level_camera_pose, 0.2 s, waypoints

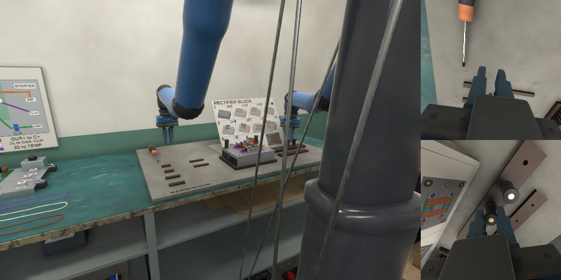R 422 315 1072, 0 100 0, 94 0 -35, 20. L -203 280 942, 0 100 0, 91 0 42, 18. Base. Camera 386, 0 28 96, 100 1 0
R605579518500600500594500465020 L449570486500600500591500542018 B500500500

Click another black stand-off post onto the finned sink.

R605574518500600500594500467010
